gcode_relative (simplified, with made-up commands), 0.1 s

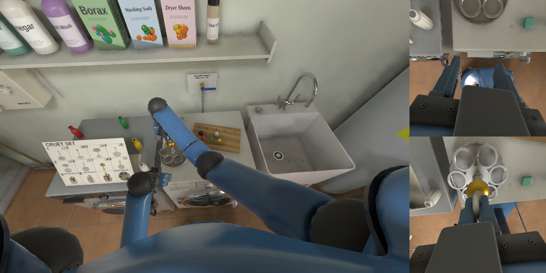R 561 144 239, 0 0 -100, 5 -100 0, 12. L 362 165 218, 42 -8 -90, -18 -98 0, 57. Base. Camera 99 -7 904, 56 -5 -83, -8 -100 0

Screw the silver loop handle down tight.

T1 G91 G1 X0.0 Y0.0 Z0.0 A0.0 B0.0 C-10.2 S0.0
